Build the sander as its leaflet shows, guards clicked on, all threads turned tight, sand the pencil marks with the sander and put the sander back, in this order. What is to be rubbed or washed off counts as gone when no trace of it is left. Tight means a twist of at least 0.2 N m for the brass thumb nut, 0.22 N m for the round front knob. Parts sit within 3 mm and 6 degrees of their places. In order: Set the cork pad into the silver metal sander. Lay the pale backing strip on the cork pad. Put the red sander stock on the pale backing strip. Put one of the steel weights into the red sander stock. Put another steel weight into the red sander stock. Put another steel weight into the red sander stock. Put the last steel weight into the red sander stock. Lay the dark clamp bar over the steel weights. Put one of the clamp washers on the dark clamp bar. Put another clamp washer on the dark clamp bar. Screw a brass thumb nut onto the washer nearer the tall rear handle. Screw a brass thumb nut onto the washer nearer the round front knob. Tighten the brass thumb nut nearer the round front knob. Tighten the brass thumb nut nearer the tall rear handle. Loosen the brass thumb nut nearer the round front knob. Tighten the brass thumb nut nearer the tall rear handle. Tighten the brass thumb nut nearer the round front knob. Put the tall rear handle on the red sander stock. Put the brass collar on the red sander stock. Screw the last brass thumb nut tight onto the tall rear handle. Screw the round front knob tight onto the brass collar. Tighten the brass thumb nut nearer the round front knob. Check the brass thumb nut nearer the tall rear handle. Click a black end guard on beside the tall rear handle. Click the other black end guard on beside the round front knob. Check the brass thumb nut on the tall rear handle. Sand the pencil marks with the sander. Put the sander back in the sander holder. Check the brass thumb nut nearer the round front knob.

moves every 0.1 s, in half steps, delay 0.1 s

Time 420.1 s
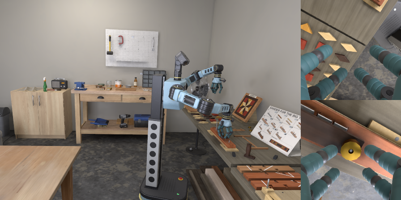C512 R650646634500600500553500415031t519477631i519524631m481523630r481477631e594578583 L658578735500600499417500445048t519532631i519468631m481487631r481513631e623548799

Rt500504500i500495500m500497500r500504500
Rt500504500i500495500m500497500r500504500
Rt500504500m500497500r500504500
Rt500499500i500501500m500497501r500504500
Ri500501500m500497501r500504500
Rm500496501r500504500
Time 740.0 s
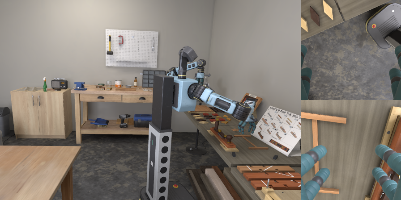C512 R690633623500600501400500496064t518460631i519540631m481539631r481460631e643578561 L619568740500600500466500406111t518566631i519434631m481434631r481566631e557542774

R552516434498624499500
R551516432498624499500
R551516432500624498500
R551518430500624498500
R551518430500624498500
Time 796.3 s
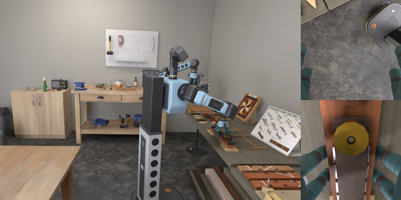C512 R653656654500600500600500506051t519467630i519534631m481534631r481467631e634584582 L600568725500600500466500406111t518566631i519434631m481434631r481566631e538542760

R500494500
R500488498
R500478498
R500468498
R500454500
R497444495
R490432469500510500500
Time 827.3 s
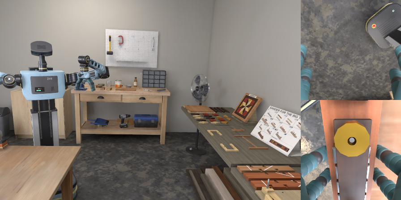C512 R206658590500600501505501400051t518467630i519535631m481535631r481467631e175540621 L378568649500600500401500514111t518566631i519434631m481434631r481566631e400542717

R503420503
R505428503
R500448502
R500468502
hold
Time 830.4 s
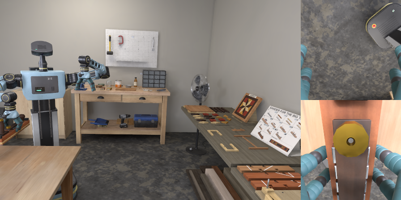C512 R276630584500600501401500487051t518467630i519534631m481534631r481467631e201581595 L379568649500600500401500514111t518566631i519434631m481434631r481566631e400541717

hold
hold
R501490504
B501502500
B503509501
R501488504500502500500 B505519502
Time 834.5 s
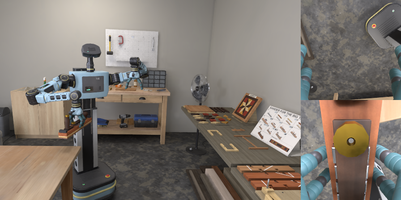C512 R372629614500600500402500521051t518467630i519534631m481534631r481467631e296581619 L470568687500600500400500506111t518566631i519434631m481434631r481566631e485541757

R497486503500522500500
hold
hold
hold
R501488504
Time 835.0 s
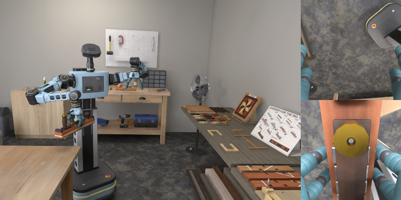C512 R372629614500600500405500530051t518467630i519534631m481534631r481467631e296581620 L470568687500600500400500506111t518566631i519434631m481434631r481566631e485541757

hold
B501501501
B505504503
B510508507
B516512512
B522516516
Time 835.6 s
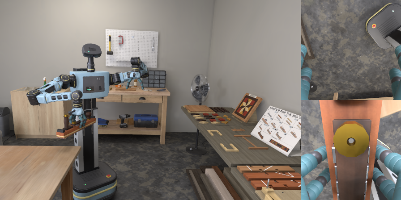C512 R378629613500600500404500528051t518467630i519534631m481534631r481467631e303581617 L474568688501600500400501504111t518566631i519434631m481434631r481566631e489542758

B528520519
B532524523
B537528527
B541532530
B545535532
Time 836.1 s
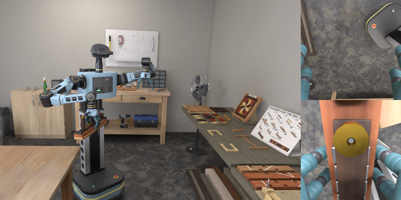C512 R410629610500600500402500520051t518467630i519534631m481534631r481467631e334581607 L499568693500600500400500495111t518566631i519434631m481434631r481566631e507542764

B548537535
B551540537
B554542539
B556544541
B558546542
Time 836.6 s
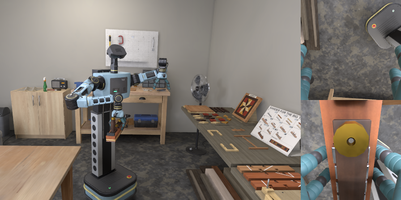C512 R459629610500600500400500506051t518467630i519534631m481534631r481467631e384581597 L536568704500600500402500482111t518566631i519434631m481434631r481566631e534542776

B559547543
B560547543
B559547543
B559546543
B558545543
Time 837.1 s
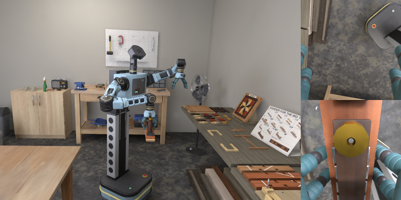C512 R515629619500600500400500490051t518467630i519534631m481534631r481467631e443581594 L576568724500600500406500466111t518566631i519434631m481434631r481566631e563541794

B557544541
B554543539
B552541538
B549538536
B546535533
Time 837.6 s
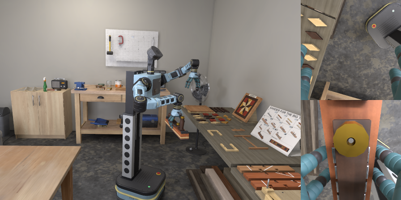C512 R564629634500600500403500476051t518467630i519534631m481534631r481467631e496581599 L610568747500600500412500453111t518566631i519434631m481434631r481566631e586541815

B541532530
B537529527
B533525523
B528521520
B523517517
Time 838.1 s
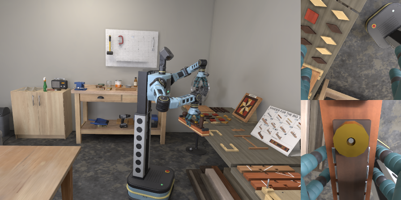C512 R595629648500600500406500467051t518467630i519534631m481534631r481467631e530581606 L630568765500600500416500445111t518566631i519434631m481434631r481566631e600541830

B518513513
B512509508
B506505504
hold
hold
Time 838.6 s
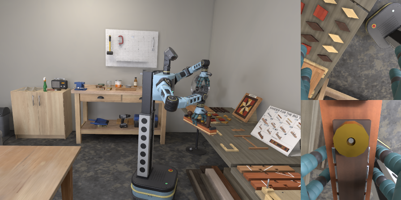C512 R604629653500600500406500465051t518467630i519534631m481534631r481467631e540581609 L635568770500600500418500443111t518566631i519434631m481434631r481566631e604541835

hold
hold
hold
hold
hold
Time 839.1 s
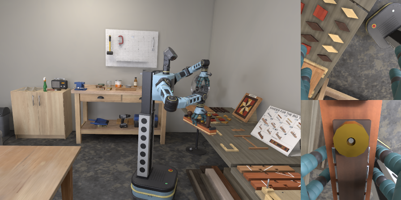C512 R603629652500600500406500465051t518467630i519534631m481534631r481467631e540581609 L635568770500600500418500443111t518566631i519434631m481434631r481566631e604541834

hold
hold
hold
R499488504500498500500
R503494514500488500500
R510500524500474500500
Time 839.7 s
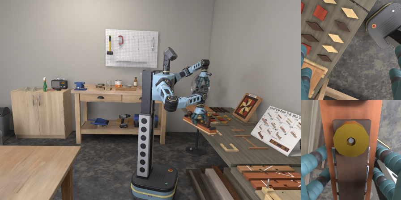C512 R603629652500600500407500464051t518467630i519534631m481534631r481467631e541581609 L635568770500600500418500443111t518566631i519434631m481434631r481566631e604541834

R519508536500458500500
R526512545500446500500
R527514549502438500500
R527514549502436500500
R524512548502434500500
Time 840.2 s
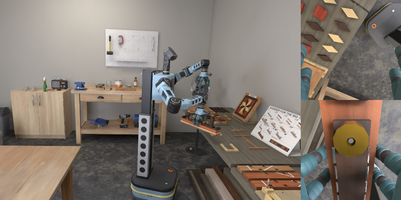C512 R608633659500600500422500437051t518467630i519534631m481534631r481467631e548586614 L635568770500600500418500443111t518566631i519434631m481434631r481566631e604541834

R523510544500436498500
R523508542500436498500
R522504538500436498500
R521502536502436500500
R518500533500434500500
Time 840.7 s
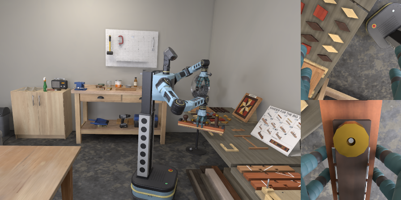C512 R613638667500600500457500410051t518467630i519534631m481534631r481467631e556589618 L635568770500600500418500443111t518566631i519434631m481434631r481566631e604541835

R518498531500436500500
R515496529500436500500
R514494525500436500500
R514492523502436500500
R511490520502436500500
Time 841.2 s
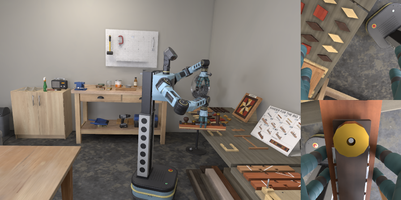C512 R617640673500600500501500400051t518467630i519534631m481534631r481467631e561589621 L635568770500600500418500443111t518566631i519434631m481434631r481566631e604541835

R511488520502436500500
R510486516500436500500
R510486516500436500500
R510484514500436498500
R508484515500436498500
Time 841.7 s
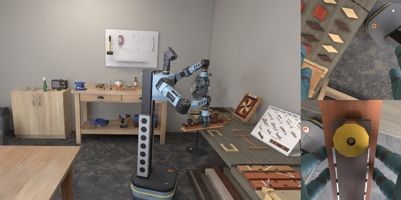C512 R620640676500600500544500410051t518467630i519534631m481534631r481467631e565588623 L635568770500600500418500443111t518566631i519434631m481434631r481566631e604541835

R508484515500434498500
R510484514500436500500
R510484514500436500500
R510484514500436500500
R508484515500436500500
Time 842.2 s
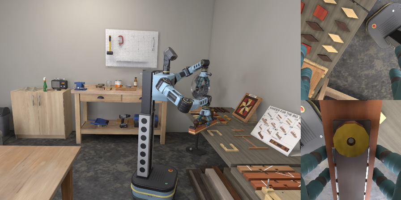C512 R622639679500600501579500438051t518467630i519534631m481534631r481467631e568586625 L635568770500600500418500443111t518566631i519434631m481434631r481566631e604541835

R508484515498436500500
R508484515498436499500
R510484514500436498500
R509484512500438500500
R507486513500442500500
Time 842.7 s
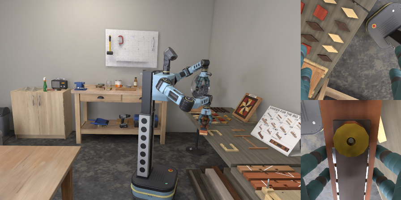C512 R625639682500600500598500478051t518467630i519534631m481534631r481467631e571584627 L635568770500600500418500443111t518566631i519434631m481434631r481566631e604541835

R504486509500454500500
R502486508500466498500
hold
R499488502498490499500
hold
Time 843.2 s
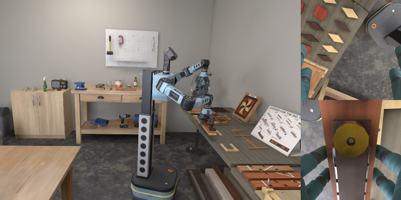C512 R626638683500600501600500505051t518467630i519534631m481534631r481467631e573583627 L635568770500600500418500443111t518566631i519434631m481434631r481566631e604541835

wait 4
R496486499
hold
hold
R498488499
hold
hold
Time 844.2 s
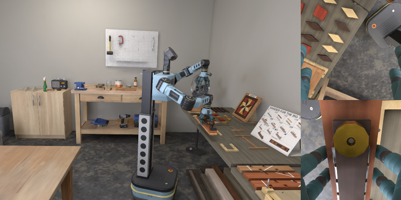C512 R626638683500600500600500506051t518467630i519534631m481534631r481467631e573583627 L635568770500600500418500443111t518566631i519434631m481434631r481566631e604541835

hold
R514492482
R534496461
R552500442
R561500431498500499500
R565502428
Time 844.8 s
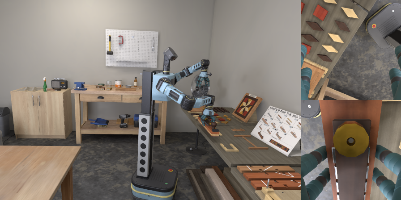C512 R632640677500600500600500506051t518467630i519534631m481534631r481467631e573582627 L635568770500600500418500443111t518566631i519434631m481434631r481566631e604541835

R566500426
R564500426498500499500
R565502428
R561504431
R556508437
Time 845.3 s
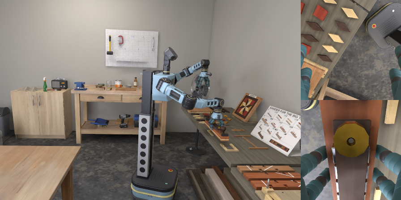C512 R645643662499600500600501507051t518467630i519534631m481534631r481467631e577581630 L635568770500600500418500443111t518566631i519434631m481434631r481566631e604541835

R542514453
R525520469
R511524485
R503524495
R500514500
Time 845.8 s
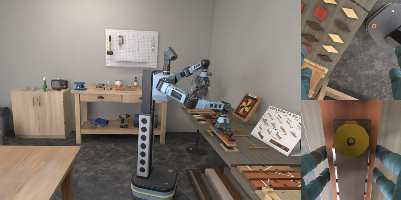C512 R653649654500600500600500506051t518467630i519534631m481534631r481467631e579582634 L635568770500600500418500443111t518566631i519434631m481434631r481566631e604541835

R498502500498500499500
hold
R497488503
hold
hold
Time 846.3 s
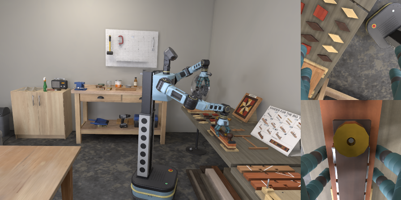C512 R653652654500600499600500506051t518467630i519534631m481534631r481467631e579583635 L635568770500600500418500443111t518566631i519434631m481434631r481566631e604541835

hold
hold
hold
R497484503
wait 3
R496490501498498499500
R496494501
R494498501
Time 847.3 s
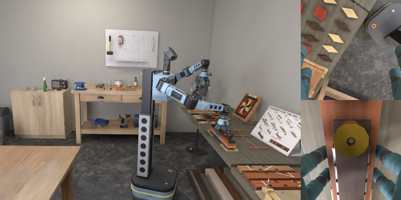C512 R653652654500600499600500507051t518467630i519534631m481534631r481467631e579583635 L635568770500600500418500443111t518566631i519434631m481434631r481566631e604541835

R497498503
R497498503
R496498501
R496500501
R496500501
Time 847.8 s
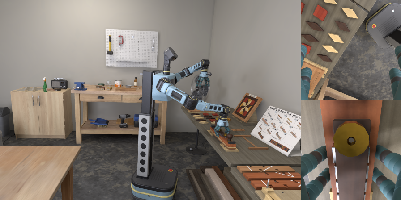C512 R653654655500600498600500507051t518467630i519534631m481534631r481467631e580584635 L635568770500600500418500443111t518566631i519434631m481434631r481566631e604541835

R496500501
R496498501
R496496501
hold
R496488501
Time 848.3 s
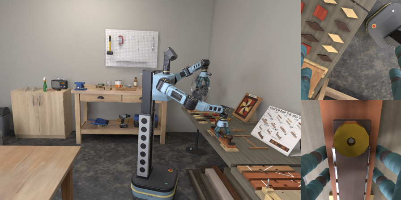C512 R653656654501600498600499507051t518467630i519534631m481534631r481467631e580584636 L635568770500600500418500443111t518566631i519434631m481434631r481566631e604541835

hold
hold
hold
hold
hold
R496490501
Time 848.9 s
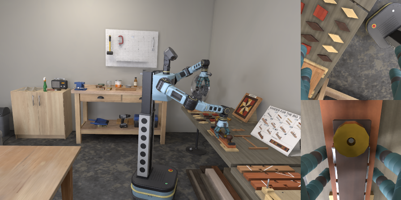C512 R653656654501600498600499507051t518467630i519534631m481534631r481467631e580584636 L635568770500600500418500443111t518566631i519434631m481434631r481566631e604541835

R496494501
hold
hold
hold
R496488501
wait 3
R496486501
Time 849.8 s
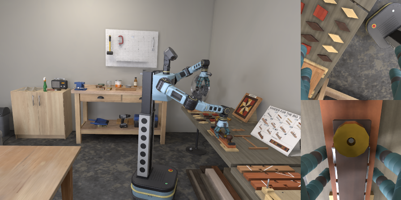C512 R653656654501600498600500507051t518467630i519534631m481534631r481467631e580584636 L635568770500600500418500443111t518566631i519434631m481434631r481566631e604542835

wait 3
Rt500527491i500457482m500457482r500542482
R496496501t500514497i500478495m500478495r500522495
Rt500499500i500501500m500501500r500499500
Rt500498500i500502500m500502500r500498500
R496496501500500500500t500496500i500504500m500504500r500496500
Rt500489501i500510500m500511500r500488500
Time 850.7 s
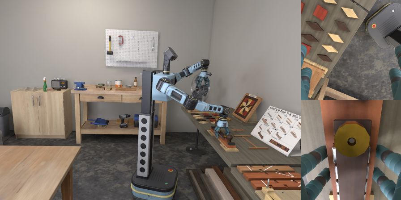C512 R653655655501600498600499507056t518465630i519537631m481537631r481465631e580584636 L635568770500600500418500443111t518566631i519434631m481434631r481566631e604541835

Rt500488501i500512500m500512500r500488500
Rt500492501i500508500m500508500r500491500
Ri500503500m500502500r500497500
hold
Ri500499500
hold
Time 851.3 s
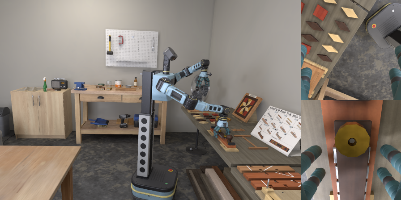C512 R653655655501600498600500507076t518454631i519546631m481546631r481454632e580584636 L635568770500600500418500443111t518566631i519434631m481434631r481566631e604541835

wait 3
R498500499
R498502499
hold
R498500499
hold
hold
R500470498
R500440500
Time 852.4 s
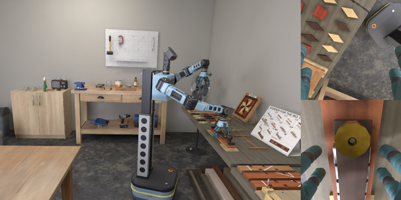C512 R653655654500600498600500507076t518454631i519546631m481546631r481454632e580584636 L635568770500600500418500443111t518566631i519434631m481434631r481566631e604541834

R498406500
R492388502500500502500
R482376509
R469372518
R451374528
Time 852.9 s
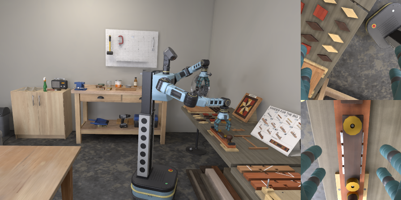C512 R651634655501600498600499507076t518454631i519546631m481546631r481454632e578576630 L635568770500600500418500443111t518566631i519434631m481434631r481566631e604541835

R439378536
R439396536
R448418529
R466448519
hold
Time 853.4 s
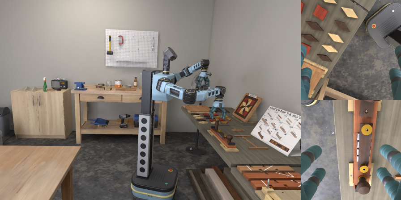C512 R641615662501600498600499507076t518454631i519546631m481546631r481454632e575570624 L635568770500600500418500443111t518566631i519434631m481434631r481566631e604541834

hold
hold
hold
R501500494500520500500t501505500i500494500m500495500r500505500
R504502484500542500500t501511500i500488500m500489500r500511500
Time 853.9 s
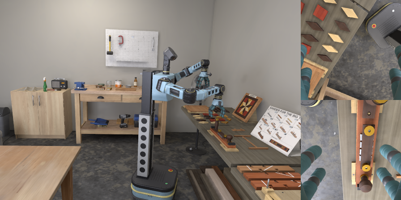C512 R640614662500600498600500505075t518455631i519545631m481546631r481455632e575569624 L635568770500600500418500443111t518566631i519434631m481434631r481566631e604541834

R508506473502572500500t500511500
R512508464502594500500t500500499i500499500m500499500r500500499
R515510459500610500500t500509499i500486498m500487498r500513498
R516510457500618500500t500504500i500497500m500496500r500504500
R516510457500620498500t500511499i500484498m500484498r500517498
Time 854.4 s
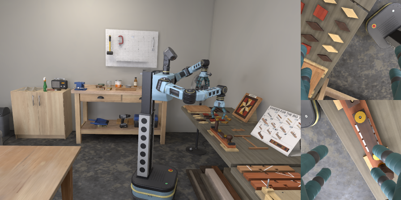C512 R643616655499600499585501447048t519467631i519531631m481532631r481468631e575570624 L635568770500600500418500443111t518566631i519434631m481434631r481566631e604541834

R516508457500622498500t500500501i500502500m500501500r500499500
R516510457500622498500t500498500
R516510455500622498500
R518510454498622499500
R518508454498620499500
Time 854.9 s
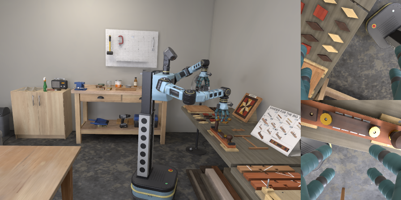C512 R647618647499600500517500401049t519467631i519532631m481533631r481467631e574572624 L635568770500600500418500443111t518566631i519434631m481434631r481566631e604541834

R517508459500614498500
R514508464500606498500
R511506470500586498500
R507504478500564500500
R503502487500538500500
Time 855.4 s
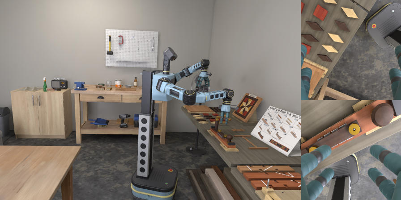C512 R650619640500600501451500413050t519467631i519533631m481533631r481467631e575572625 L635568770500600500418500443111t518566631i519434631m481434631r481566631e604541835

hold
hold
hold
hold
R500508500498514500500t500505500i500495500m500495500r500505500
R500516502498528500500
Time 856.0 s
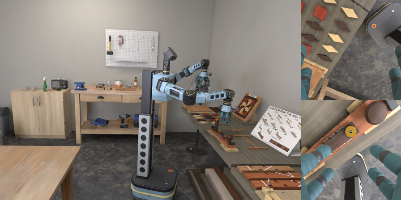C512 R650620639500600501444500417050t519467631i519533631m481533631r481467631e575572625 L635568770500600500418500443111t518566631i519434631m481434631r481566631e604541834

R503528505500548500500t500505500e505522513
R506536507500562498500t500505500i500495500m500495500r500505500
R508544506500572498500i500495499m500495499r500505499
R508546506498576499500t500513497i500481495m500481495r500519495
R506546507500574498500t500505499i500493499m500493499r500507499
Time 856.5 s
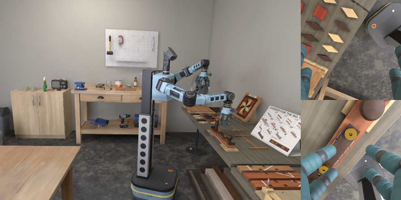C512 R652626640500600500418500443035t519474631i519526630m481526631r481474630e576577628 L635568770500600500418500443111t518566631i519434631m481434631r481566631e604542834

R506546507500568498500t500499500i500502501m500502501r500498501
R503550505500554500500
R503556503500538500500
R500558500t500498501
R500558500
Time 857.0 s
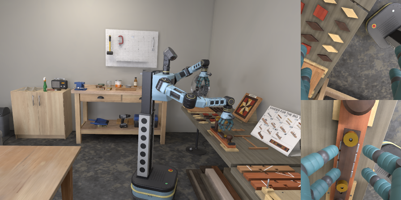C512 R653636641500600500402500479032t519476631i519524631m481524631r481476631e577581631 L635568770500600500418500443111t518566631i519434631m481434631r481566631e604542834

R498552500
R496544501
R496530501
hold
hold
